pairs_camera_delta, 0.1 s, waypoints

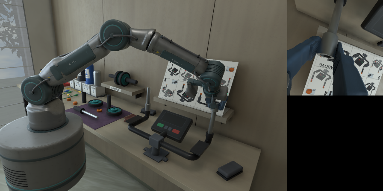R 328 45 832, 31 50 81, -87 -20 46, 33. Base. Camera 579, 4 -95 -32

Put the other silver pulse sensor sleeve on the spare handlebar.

position x=-3 y=+78 z=+26 rotation rx=+0.3 ry=-0.4 rz=+0.0 grip=-32 | base forward=+0 left=-1 turn_left=+0.0
